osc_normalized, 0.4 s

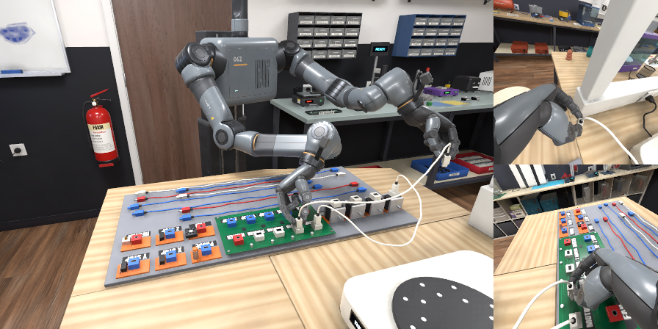R 642 -247 46, 61 -27 -75, -66 -69 -29, 0, tips 12 34 122, 24 56 124, 6 45 63, -14 43 56. L 792 108 179, 55 -43 -71, -39 -89 23, 0, tips 13 -35 122, 24 -58 125, 6 -45 63, -14 -42 56. Base. Camera 1033 -676 444, -74 53 -41, 58 81 -1

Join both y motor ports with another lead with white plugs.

[-0.001, 0.000, 0.003, -0.006, 0.001, -0.002, 0.93, -0.020, -0.102, 0.025, 0.004, 0.091, 0.035, 0.000, 0.000, 0.000, 0.000, 0.000, 0.000, 0.000, 0.000, 0.000, 0.000, 0.000, 0.000, 1.00, 0.000, 0.000, 0.000, 0.000, 0.000, 0.000, 0.000, 0.000, 0.000, 0.000, 0.000, 0.000, 0.000, 0.000, 0.000]
